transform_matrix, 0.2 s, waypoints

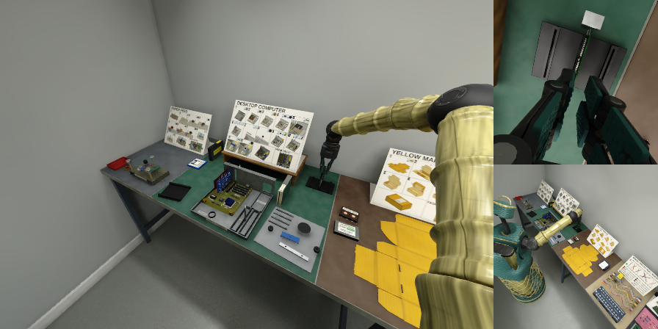R 855 -577 133, -1 -1 -100, -63 -78 1, 15. Base. Head -10 35. Camera 137 -16 726, 81 -14 -57, -17 -98 0
matrix: 0.775 -0.631 -0.011 0.855 -0.632 -0.775 -0.010 -0.577 -0.002 0.015 -1.000 0.133; gripper: 0.015
base: 0.000 0.000 0.000
head: -0.174 0.612

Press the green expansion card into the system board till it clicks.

matrix: 0.776 -0.631 -0.014 0.864 -0.631 -0.775 -0.021 -0.583 0.002 0.025 -1.000 0.111
head: -0.172 0.611
